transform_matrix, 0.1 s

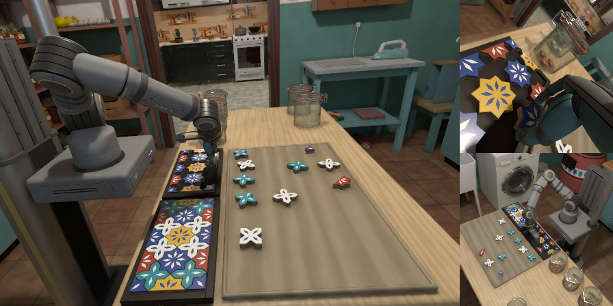R 397 33 826, 0 2 -100, 1 100 2, 28, tips 13 11 105, 13 65 105, 6 38 53. Base. Camera 491 -727 1223, -4 90 -44, 100 1 -8
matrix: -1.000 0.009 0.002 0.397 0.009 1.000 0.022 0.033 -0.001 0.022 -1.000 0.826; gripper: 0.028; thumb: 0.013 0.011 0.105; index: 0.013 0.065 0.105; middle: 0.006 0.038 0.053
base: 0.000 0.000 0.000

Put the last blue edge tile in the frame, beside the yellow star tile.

matrix: -1.000 0.005 0.001 0.396 0.005 1.000 0.017 0.033 -0.001 0.017 -1.000 0.822; gripper: 0.013; thumb: 0.013 0.023 0.103; index: 0.014 0.054 0.103; middle: 0.006 0.037 0.053
